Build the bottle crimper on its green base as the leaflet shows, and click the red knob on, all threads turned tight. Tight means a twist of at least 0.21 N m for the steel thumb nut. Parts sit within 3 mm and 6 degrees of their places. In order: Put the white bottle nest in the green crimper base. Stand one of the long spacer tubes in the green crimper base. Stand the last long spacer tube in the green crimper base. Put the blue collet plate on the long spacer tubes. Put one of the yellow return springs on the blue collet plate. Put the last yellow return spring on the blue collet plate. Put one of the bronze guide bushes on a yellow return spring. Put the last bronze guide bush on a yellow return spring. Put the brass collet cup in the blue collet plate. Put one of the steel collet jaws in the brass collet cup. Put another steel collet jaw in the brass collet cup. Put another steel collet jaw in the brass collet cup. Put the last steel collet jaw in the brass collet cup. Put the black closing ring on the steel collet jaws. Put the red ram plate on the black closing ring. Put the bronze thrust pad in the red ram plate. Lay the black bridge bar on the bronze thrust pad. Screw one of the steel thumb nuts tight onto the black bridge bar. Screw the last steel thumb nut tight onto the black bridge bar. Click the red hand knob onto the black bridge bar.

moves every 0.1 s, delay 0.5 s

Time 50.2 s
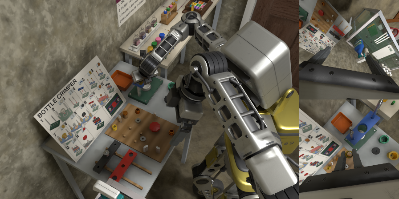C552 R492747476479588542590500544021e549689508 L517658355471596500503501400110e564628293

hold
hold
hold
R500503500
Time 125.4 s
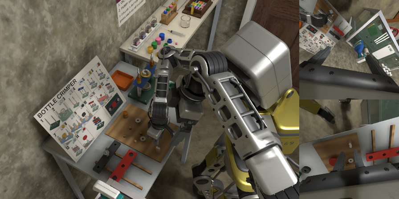C552 R512773409500600500447500415026e524714480 L517658355471596500503501400110e564628293

R500518501e501504498
R500524501
R500524500
R500521500
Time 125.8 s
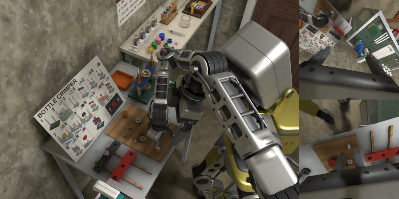C552 R512773408500600500446500416026e524714479 L517658355471596500503501400110e564628293

R500515500
R500508500
hold
hold
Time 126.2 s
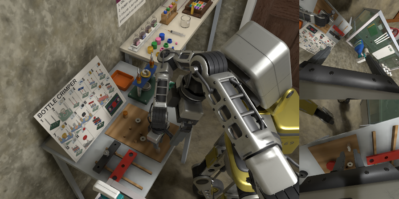C552 R512778408500600500446500416026e524716479 L517658355471596500503501400110e564628293

hold
R500500500501500501474
hold
hold
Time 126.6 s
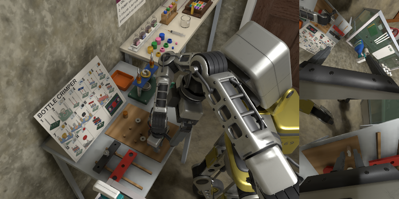C552 R512787408500600499447500416026e525720478 L517658355471596500503501400110e564628293

hold
hold
hold
R500488503500497499500
R499476509500494499500
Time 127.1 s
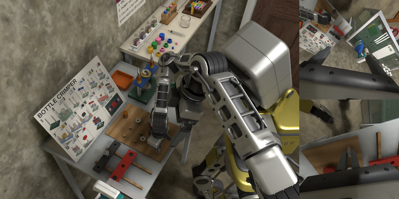C552 R512787408499600500447500416010e525720478 L517658355471596500503501400110e564628293

R497469522500489500500
R496466535500484500500
R495467544500479500500
R495472549500476500500e526469537
R494477551501474500500
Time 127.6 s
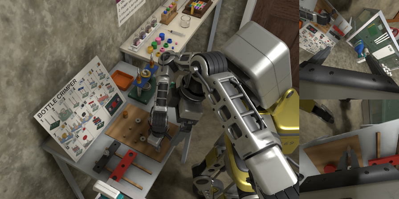C552 R512783409500600500449500414010e525719479 L517658355471596500503501400110e564628293

R494481553501472500500
R494484555501470499500
R494486555500469499500
R493487555500469500500
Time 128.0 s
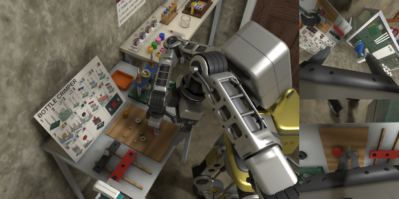C552 R510769425499600500474500403010e531708492 L517658355471596500503501400110e564628293

R493488555501469500500
R494489555501470500500
R493489556501471500500
R493489556501473500500
